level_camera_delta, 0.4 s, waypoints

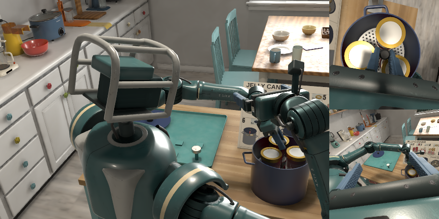R 199 423 767, -19 24 95, 98 -1 20, 110. L 366 805 1071, 44 88 -18, -37 0 -93, 21. Base. Camera 1876, -4 51 86, 100 8 0

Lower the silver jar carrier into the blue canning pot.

R499500499500500500500 L498547499500500499488
